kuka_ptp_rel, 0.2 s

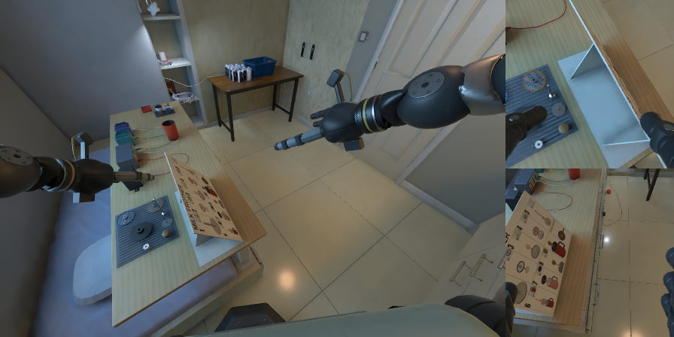R joints 116 72 -75 142 -68 3 -135, 480 -168 498, 64 44 -63, 57 -82 0, 126, tips 0 -75 145, 23 74 147, 0 74 147, -23 74 147. L joints 96 83 -70 142 -78 -7 -124, 479 302 382, 61 -15 -78, -11 -99 11, 83, tips 0 55 145, 23 -102 129, 0 -46 146, -23 -102 129. Torso joints 790. Base. Camera 134 -8 739, 70 -7 -71, -10 -99 0

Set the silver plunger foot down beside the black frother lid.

R: PTP_REL {A1 -0.03, A2 0.01, A3 -0.02, A4 -0.04, A5 0.02, A6 -0.01, A7 -0.05}
L: PTP_REL {A1 -4.32, A2 -0.05, A3 -2.94, A4 -1.69, A5 -0.40, A6 -6.79, A7 3.62}
L: GRIP(65.4)
L: SET_thumb({thumb_x 0.0, thumb_y -5.6, thumb_z 0.7})
L: SET_middle({middle_x 0.0, middle_y 7.2, middle_z -9.0})
